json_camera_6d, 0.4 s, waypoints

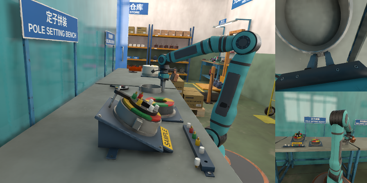R 193 -23 1430, -6 97 23, -24 -24 94, 22. Base. Camera 321, 6 -97 -23
{"arm": {"position": [0.193, -0.023, 1.430], "rotation": [-0.968, 0.005, -0.249, -0.243, -0.240, 0.940], "gripper": 0.022}, "base": [0.000, 0.000, 0.000]}

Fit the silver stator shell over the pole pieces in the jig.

{"arm": {"position": [0.194, -0.038, 1.426], "rotation": [-0.968, 0.003, -0.249, -0.243, -0.239, 0.940], "gripper": 0.010}, "base": [0.000, 0.000, 0.000]}
